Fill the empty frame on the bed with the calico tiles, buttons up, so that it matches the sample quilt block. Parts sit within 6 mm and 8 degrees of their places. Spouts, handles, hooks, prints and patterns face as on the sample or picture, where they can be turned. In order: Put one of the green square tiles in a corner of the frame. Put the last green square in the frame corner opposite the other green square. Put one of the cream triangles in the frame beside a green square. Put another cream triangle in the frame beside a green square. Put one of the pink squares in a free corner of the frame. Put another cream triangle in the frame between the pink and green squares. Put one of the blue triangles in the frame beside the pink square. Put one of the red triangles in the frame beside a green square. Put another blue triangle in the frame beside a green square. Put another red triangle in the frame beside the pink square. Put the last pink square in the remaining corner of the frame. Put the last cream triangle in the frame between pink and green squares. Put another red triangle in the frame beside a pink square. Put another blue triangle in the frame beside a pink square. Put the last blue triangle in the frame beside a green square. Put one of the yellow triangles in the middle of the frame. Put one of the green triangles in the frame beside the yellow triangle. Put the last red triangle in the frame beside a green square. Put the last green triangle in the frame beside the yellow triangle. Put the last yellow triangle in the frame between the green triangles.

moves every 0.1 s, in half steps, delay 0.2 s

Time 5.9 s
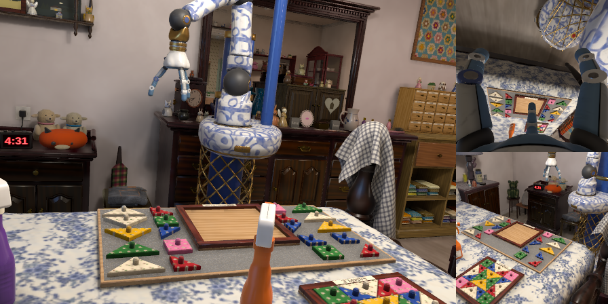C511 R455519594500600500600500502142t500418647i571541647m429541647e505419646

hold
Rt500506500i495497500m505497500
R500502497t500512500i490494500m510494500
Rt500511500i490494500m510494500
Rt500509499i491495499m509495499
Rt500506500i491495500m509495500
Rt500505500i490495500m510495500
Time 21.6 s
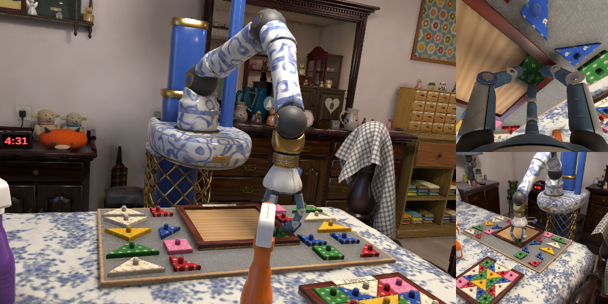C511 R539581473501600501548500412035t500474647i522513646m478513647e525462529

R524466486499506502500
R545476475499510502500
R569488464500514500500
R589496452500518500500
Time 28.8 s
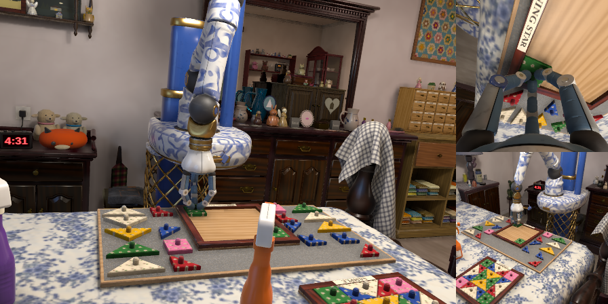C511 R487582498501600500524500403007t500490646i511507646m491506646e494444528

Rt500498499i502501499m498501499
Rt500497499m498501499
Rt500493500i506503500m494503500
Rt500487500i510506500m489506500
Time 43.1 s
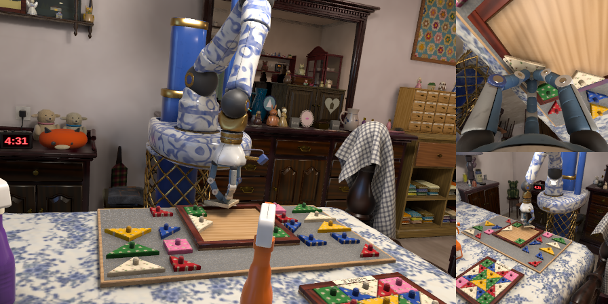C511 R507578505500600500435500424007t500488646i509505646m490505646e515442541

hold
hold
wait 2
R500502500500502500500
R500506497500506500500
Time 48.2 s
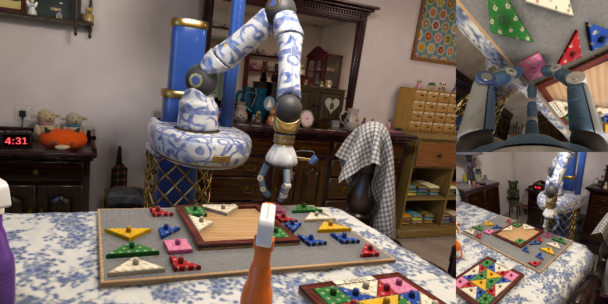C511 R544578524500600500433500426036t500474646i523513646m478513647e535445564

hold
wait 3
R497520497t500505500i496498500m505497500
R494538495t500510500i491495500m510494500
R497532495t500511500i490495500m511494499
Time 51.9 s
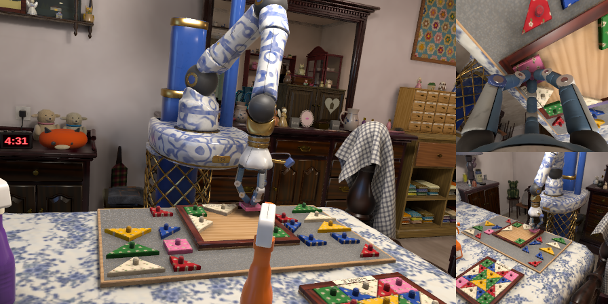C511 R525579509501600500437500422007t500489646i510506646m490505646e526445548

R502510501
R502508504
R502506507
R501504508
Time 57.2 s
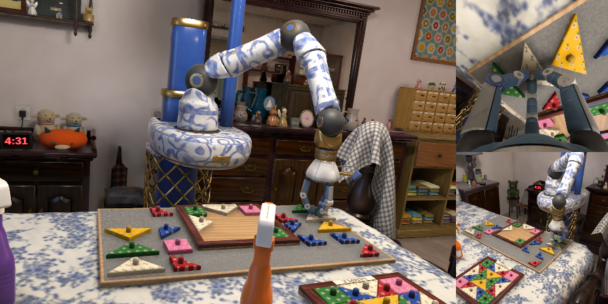C511 R573584513500600500436500423011t500486646i511507646m489507646e548462564

R498478499t500502499i498499499m502499499
R496468499500496500500t500505497i495497497m506497497
R491462495500490500500t500508496i492495495m509495495
R479460488500476500500t500507497
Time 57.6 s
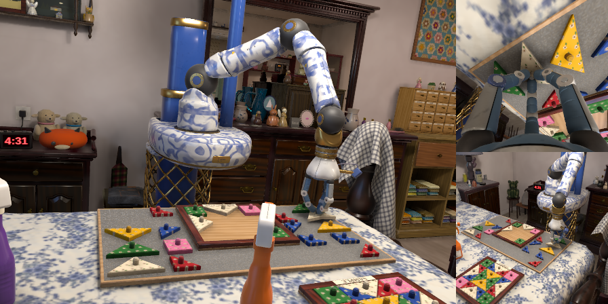C511 R572582513500600500436500423009t500487647i510506646m490506646e548461565

R464462481500460500500
R449476473500444500500
R439490467499432502500
R434498463500426503500
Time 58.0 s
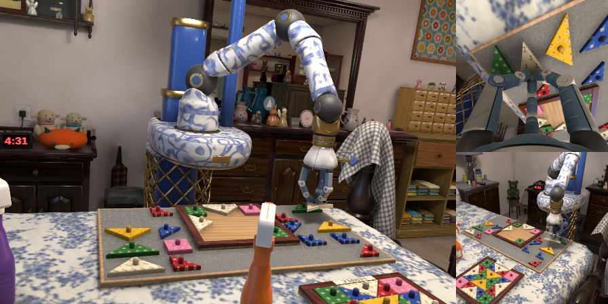C511 R568574511501600500450500413006t500489646i509505645m491506646e542454563

R433500465500426503500
R433500462500424500500
R431500464500424500500e456486453
R431500464499424502500
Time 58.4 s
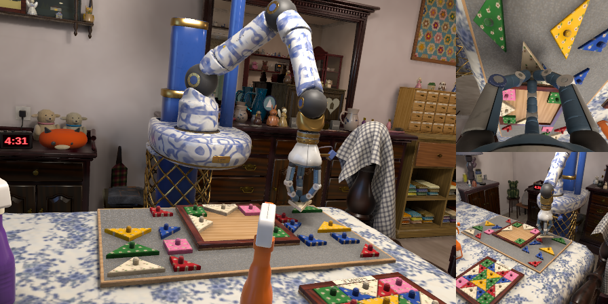C511 R555572503500600500499500400006t500489646i509505645m491506646e534449554

R434502466500426503500
R445506470502436501500
R454510474500448500500
R467518483499462502500
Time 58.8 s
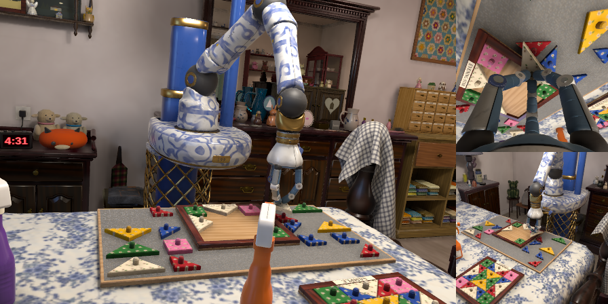C511 R541573496501600500552499415006t500489646i509505645m491506646e524446544

R478524489499474502500
R489520494
R497510497
R500504500500500500500
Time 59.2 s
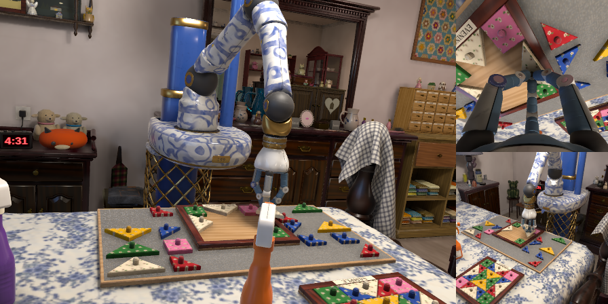C511 R533576492500600500575500434006t500489646i509505645m491506646e518447537

hold
hold
hold
R500500500
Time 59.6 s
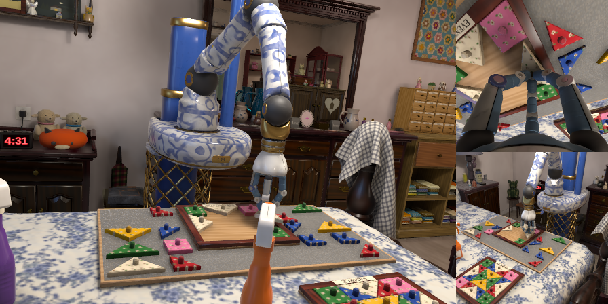C511 R533578492500600500576500435006t500489646i509505645m491506646e518448536

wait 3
R499502502500508500500
R497506503500522500500
R497510503500524500500
R499512502500514500500
R499512502
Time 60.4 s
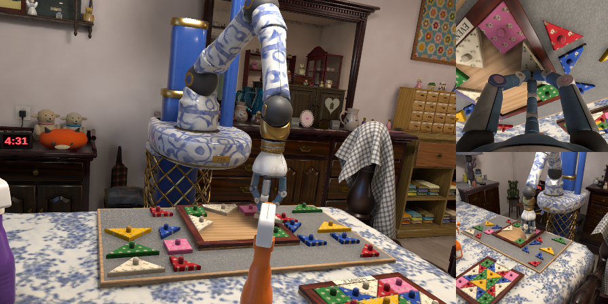C511 R533578492500600500571500430006t500489646i509505645m491506646e519449536

R500510500
R502510501
R503508500
R503504500i493496497m509495495
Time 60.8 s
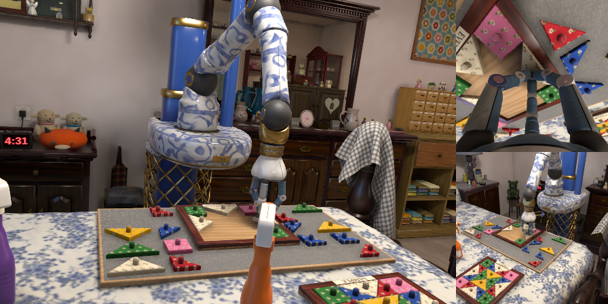C511 R533581492500600500567500426006t500489646i509505645m491506646e520450535

R502502501
R502502501
hold
hold
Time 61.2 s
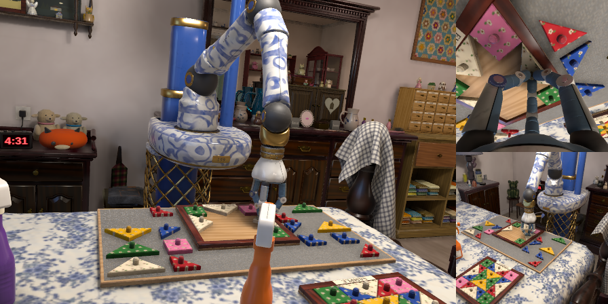C511 R533582492500600500567500426006t500489646i509505645m491506645e520451535

Rt500505498i494497497m508496496
Rt500502499i497498498m504498498
Rt500499500i501500500m499500500
Ri501501500m499501500
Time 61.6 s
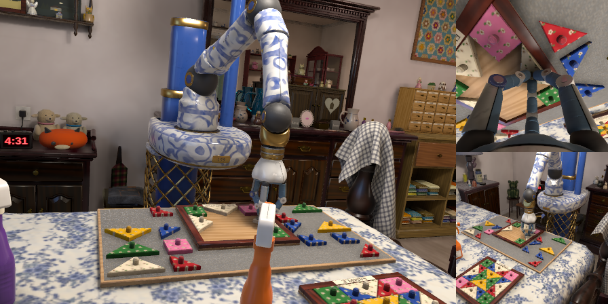C511 R533582492500600500567500426006t500489646i509505646m491506645e521451535

Rt500499500i501501500m499501500
Rt500498500i502501500m498501500
Rt500496500i503502500m497502500
Rt500490500i509505500m491505500
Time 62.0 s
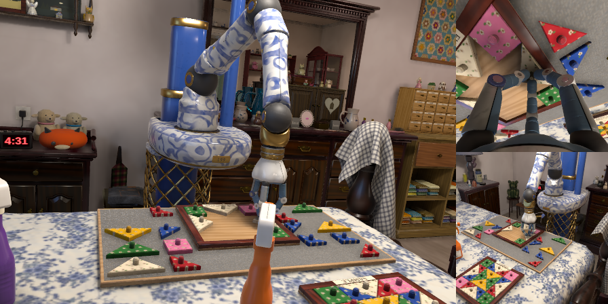C511 R533582492500600500567500426009t500487646i511506646m489507646e521451535

Rt500489500i510506500m490506500
Ri508505501m492505501
Ri505503501m495503501
hold
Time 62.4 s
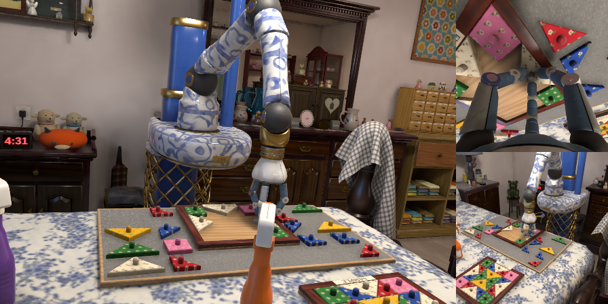C511 R533582492500600500567500426026t500478646i518510646m483510646e521451535

hold
R500490500
R500478500
R504468501500498500500
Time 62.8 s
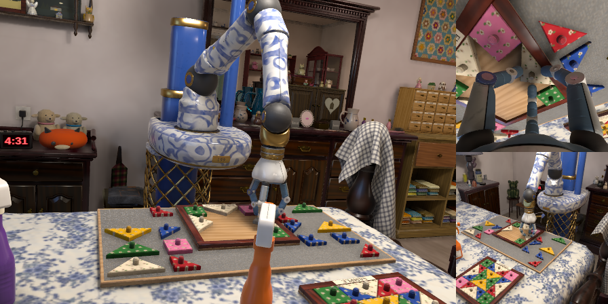C511 R533582492500600500567500426035t500474646i522513647m478513647e520451535

R510462500500494500500
R528468500500484500500
R550480500500472500500
R565496500500462500500
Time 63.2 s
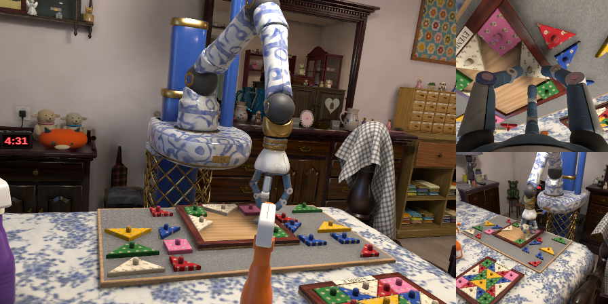C511 R535575492500600500569499428036t500474646i522513647m478513647e519447538

R570506501500460500500
R560512500500466500500
R543518499500476500500
R523516501500486500500
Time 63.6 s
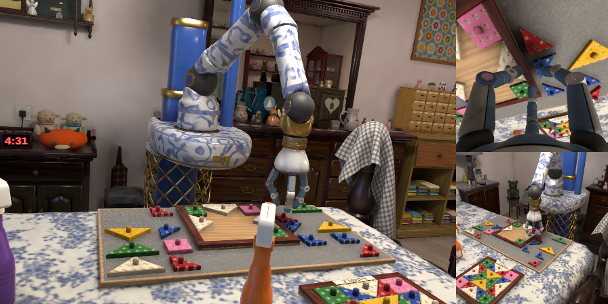C511 R548575492500600500586500448036t500474646i522513647m478513647e523449539

R507510501
R500504500
R498502499
hold
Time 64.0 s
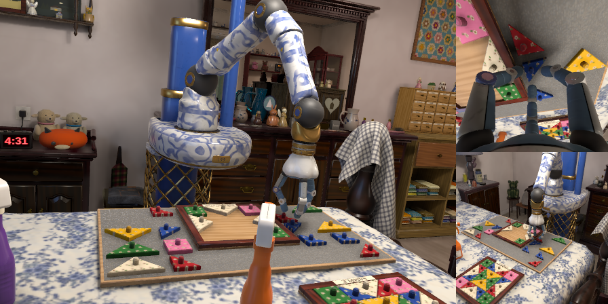C511 R552578492500600500590500456036t500474646i522513647m478513647e526453538

R500500500
hold
hold
R500500500
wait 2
R498520499t500503500i497498500m503498500
R498536499t500509500i492495500m508495500
R498532499t500511500i489494500m510494500
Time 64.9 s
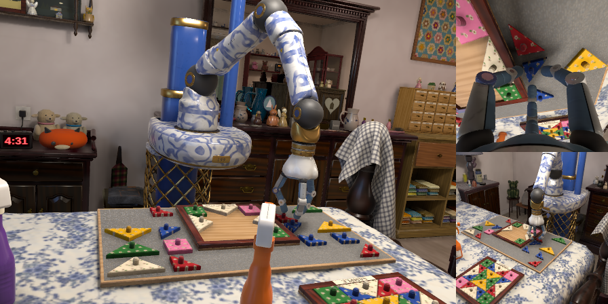C511 R552578492500600500590500456036t500474646i522513647m478513647e526453538

R499514502t500511500i490494500m510494500
Rt500503499i495497498m505497498
Rt500501500i498499499m502499499
Rt500501500i498499499m502499499
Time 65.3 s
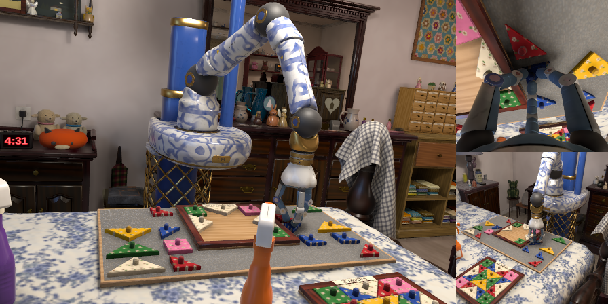C511 R552584492500600500590500456015t500485646i513508647m487508647e527457535

R498498499t500505499i494497498m505497498
R498488499t500503501i499499501m501499501
R500478500t500502499i498499499m502499499
R496468502t500504497i496497497m505497497
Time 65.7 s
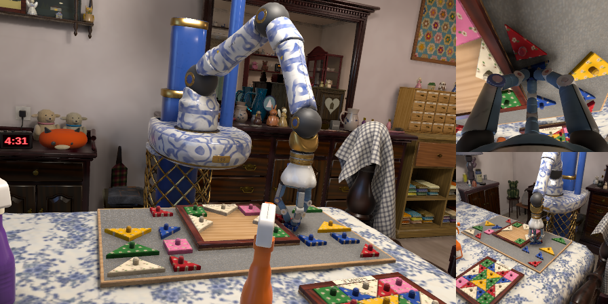C511 R552584492500600500590500456007t500488646i509506646m490506645e527456535

R486462504t500503497i496497497m505497497e489474519
R468458507t500504498i495497498m505497498
R450462513m505497498
R428476518
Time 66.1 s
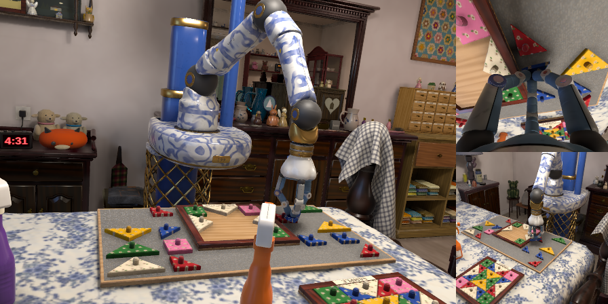C511 R550578492500600500590500456004t500489645i508505645m492505645e525452538

R413492524500498500500
R417504522
R431512518
R451520512
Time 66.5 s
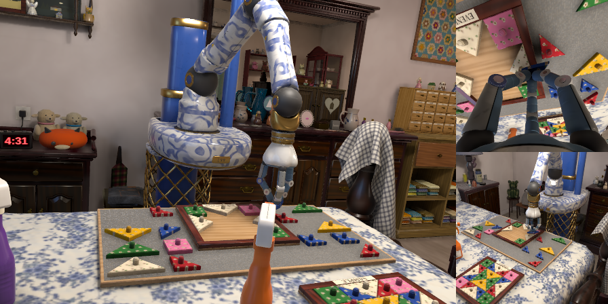C511 R537572496501600499590499456004t500489645i508504645m492505645e517444540

R470524508
R485520503502500501500
R496510502
R500504500
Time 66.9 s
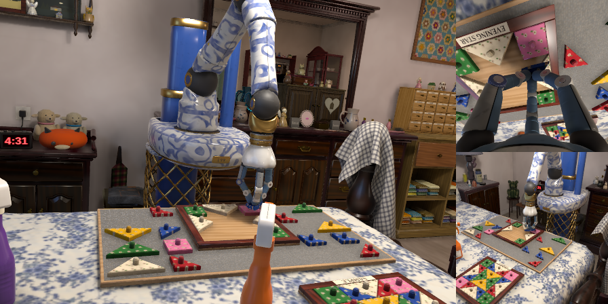C511 R526576499501600499590499457004t500489645i508504645m492505645e511443538

hold
hold
R500500500
hold
